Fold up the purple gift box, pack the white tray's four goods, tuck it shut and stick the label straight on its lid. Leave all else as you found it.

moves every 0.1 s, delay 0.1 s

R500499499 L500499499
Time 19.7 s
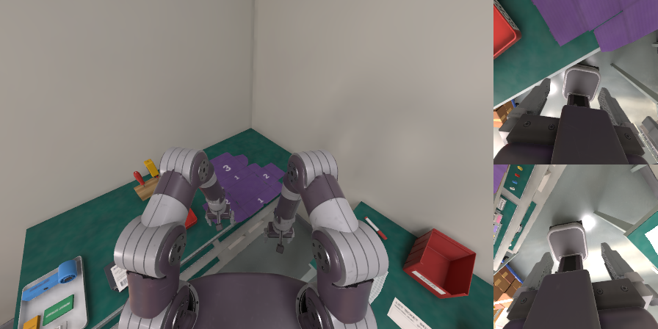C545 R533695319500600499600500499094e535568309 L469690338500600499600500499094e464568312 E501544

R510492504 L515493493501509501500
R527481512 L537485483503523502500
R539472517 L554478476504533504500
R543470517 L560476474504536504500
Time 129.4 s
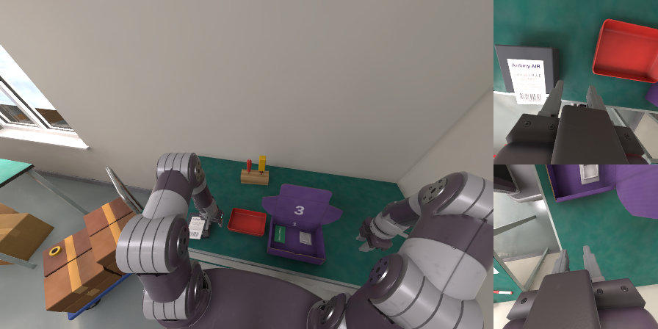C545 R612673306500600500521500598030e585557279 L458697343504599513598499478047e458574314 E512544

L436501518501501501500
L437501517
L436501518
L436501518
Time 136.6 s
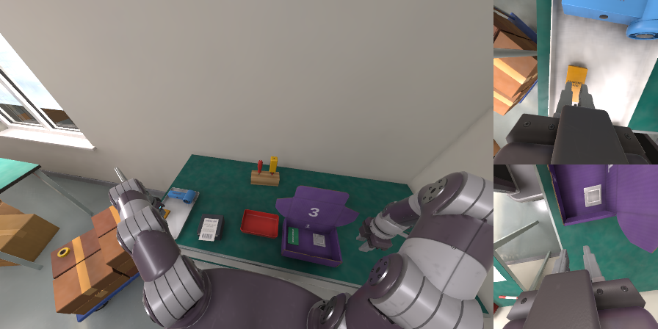C545 R613673306500600500521500598030e586557278 L377715366504599515597500476017e407610321 E512544

hold
hold
hold
hold
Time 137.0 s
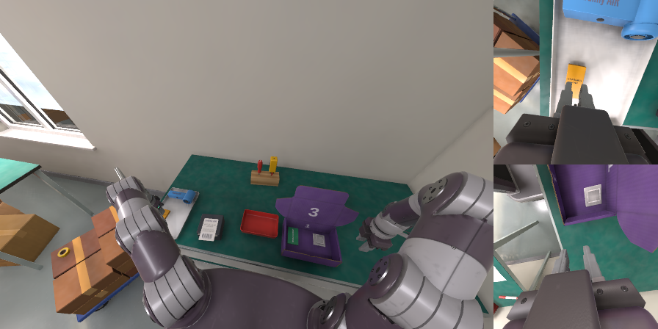C545 R612673306500600500521500598030e586557279 L377713365504599515597500476017e407606321 E512544

L500499499500500500540
hold
hold
hold
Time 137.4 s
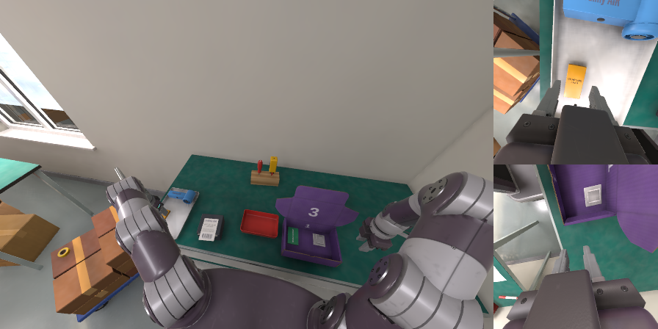C545 R612673306500600500521500598030e586557279 L377713365504599515597499476057e407607321 E512544

L500501499
L500508499
L499516499
L499520499
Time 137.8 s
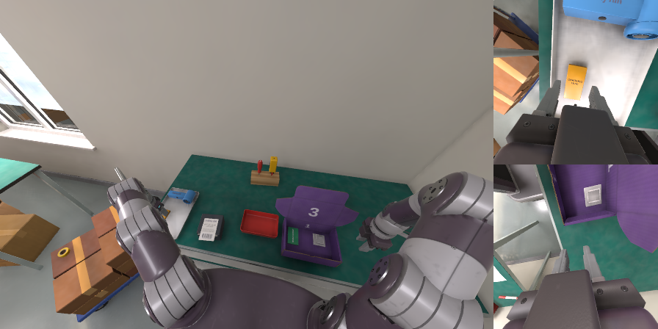C545 R612673306500600500521500598030e586557279 L377716365504599515597499475057e407608321 E512544

L499519499501501501500
L500516499
L501511499
L501506499
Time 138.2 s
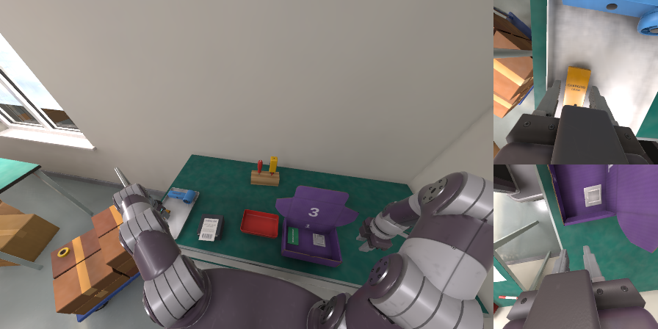C545 R612673306500600500521500598030e586557278 L377724365504599515597500475057e406616321 E512544

L500502500
L500501499
hold
hold
L500501499500500500497
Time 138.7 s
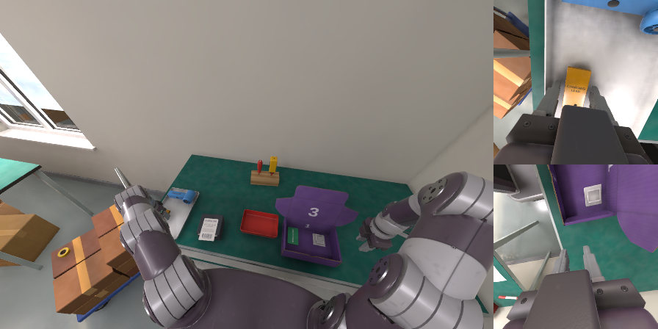C545 R612673306500600500521500598030e586557279 L376725366504599515597500475057e406618322 E512544

hold
L500501499500500500497
hold
L500501499500500501497
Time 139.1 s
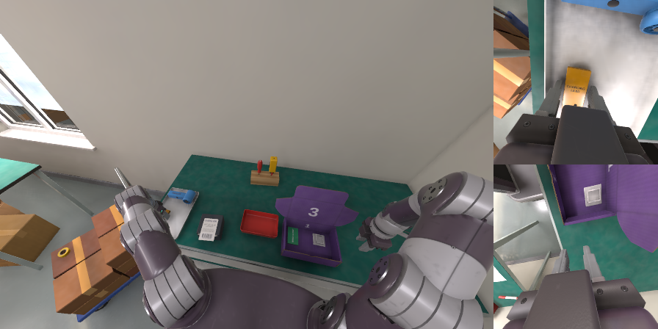C545 R612673306500600500521500598030e585557279 L376725366504599515597500475051e406618322 E512544

hold
L500501499500500500497
hold
L500501499501500500497
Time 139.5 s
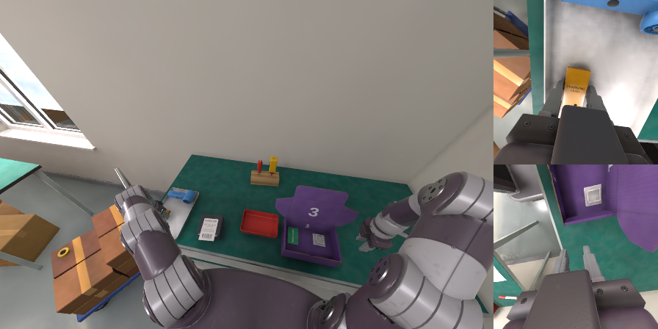C545 R612673306500600500521500598030e585557279 L376725366504599515597500475046e406618322 E512544

hold
L500501499500500500497
hold
L500501499500500501497
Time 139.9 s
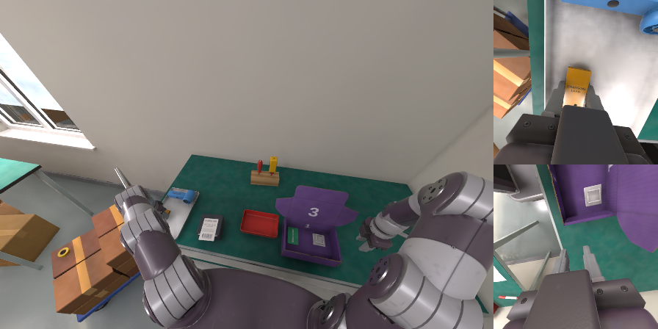C545 R612673306500600500521500598030e586557279 L376725366504599515597500475040e406618322 E512544

hold
hold
hold
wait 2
Le504507495
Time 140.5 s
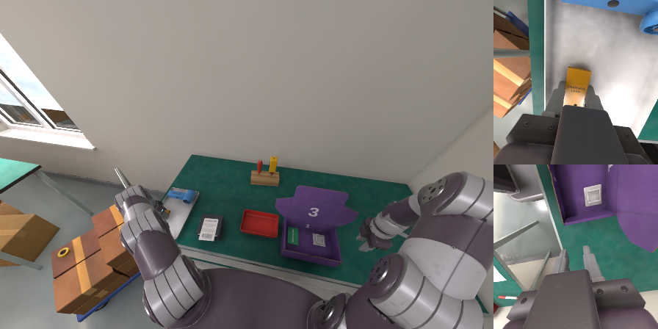C545 R612673306500600500521500598030e586557279 L376725366504599515597500475039e406618322 E512544

Le506511493
L500501499e506511492
Re500501500 L500500499e506510493
Re499502499 L500492499e504499495
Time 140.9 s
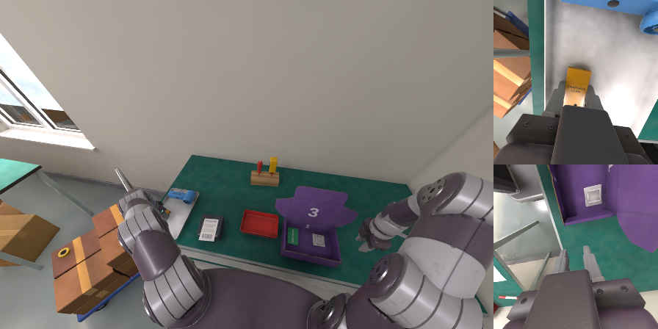C545 R612674306500600500521500598030e586557279 L376726366504599515597500475039e408622320 E512544

L500481499
L500465500
L503455499
L519453495
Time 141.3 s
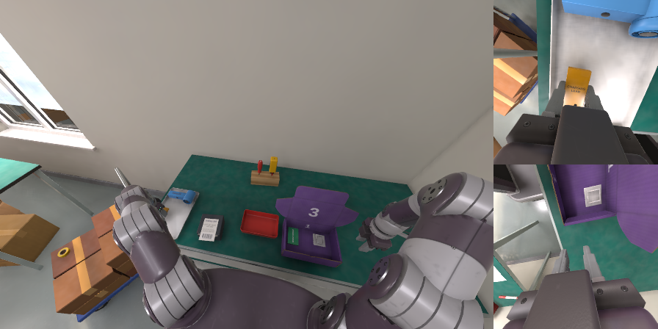C545 R613673306500600500521500598030e586557278 L377716365503599515597501475039e410615318 E512544

L538458491500499499500
L553465489
L559473490
L562484491
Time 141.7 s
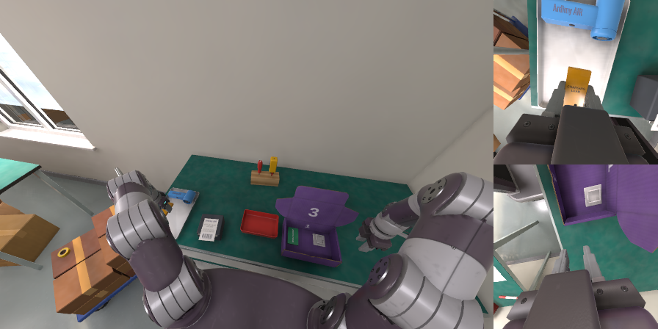C545 R612673306500600500521500598030e586557279 L392700363503599516597501476039e417594316 E512544

L565492493
L565498494499499499500
L565499495
L565499494
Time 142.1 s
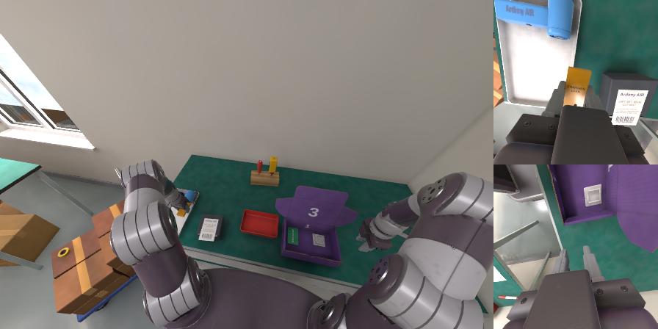C545 R612673306500600500521500598030e586557279 L419697360503599515597501477039e432583316 E512544

L565499494500500499500
L565499495
L566500495
L566500494500499499500
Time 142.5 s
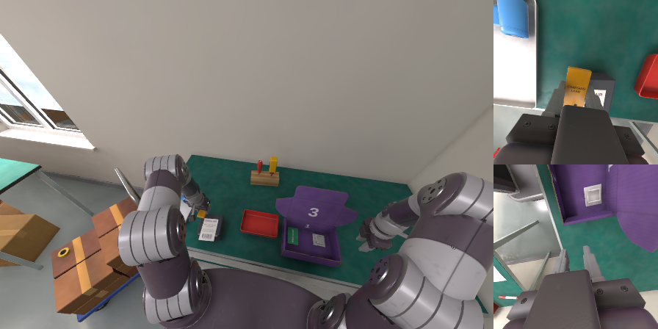C545 R612673306500600500521500598030e585557279 L445697358503599515597501477039e447579318 E512544

L565499494
L565499492e542498500
L566499490
L566499485
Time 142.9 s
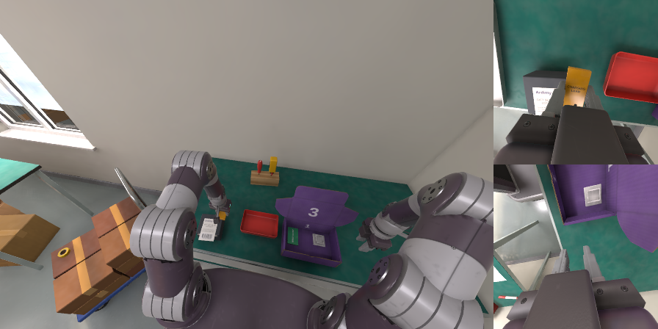C545 R612673306500600500521500598030e585557278 L472697356502599516598501478039e464577320 E512544

L565499481500500498500
L564500478
L563500477
L562500478499500499500
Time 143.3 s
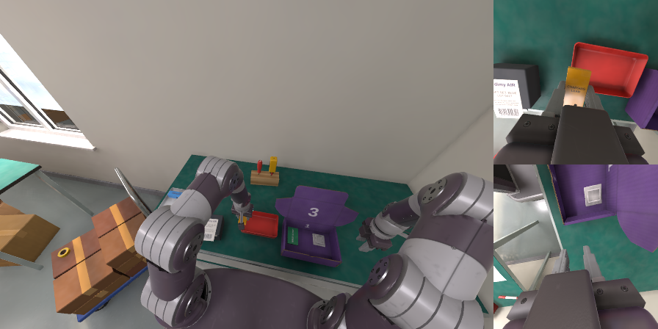C545 R612673306500600500521500598030e585557279 L498697349502599516598501479039e481578313 E512544

L563500479
L563500483
L564499486
L564499488
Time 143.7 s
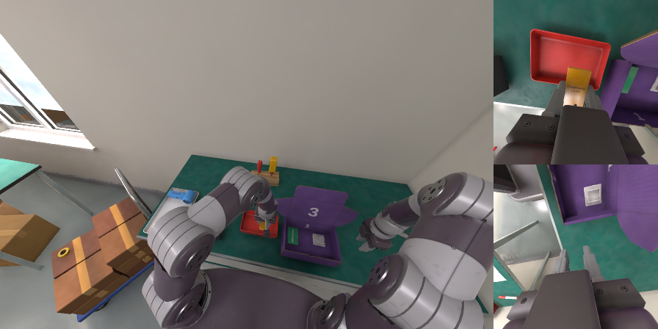C545 R612673306500600500521500598030e585557279 L524697342502599516598501479039e496581306 E512544

L565499489
L564499490
L564499490
L565499490
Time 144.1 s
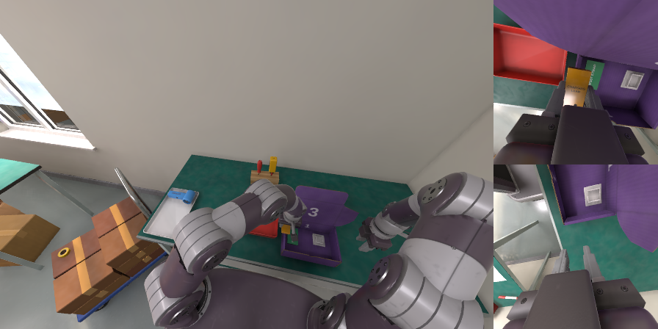C545 R612673306500600500521500598030e585557279 L550697338502599516598501479039e509588302 E512544

L563502490
L550517492
L535536494
L518552497
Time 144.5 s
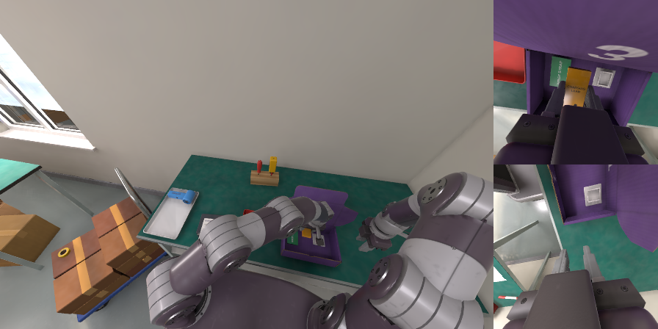C545 R612673306500600500521500598030e584557279 L573701335502599515598502479039e522602299 E512544

L506559498
L500547499
L498531499
L499516499
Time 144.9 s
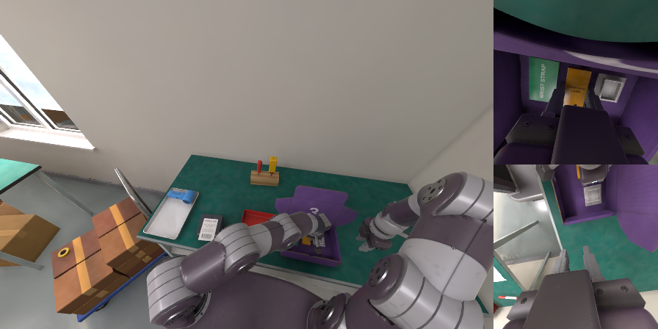C545 R612673306500600500521500598030e584557278 L577722335502599515598501479039e525624299 E512544

L499509499
L500503499
hold
hold
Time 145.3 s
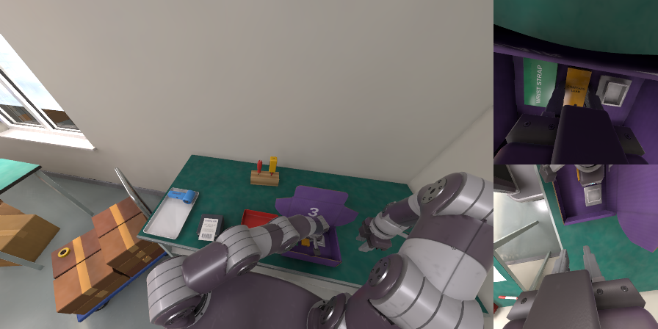C545 R612673306500600500521500598030e585557279 L577725335503599516598501479039e525629299 E512544

L499499500
hold
hold
L499499499
L499499499500500500511
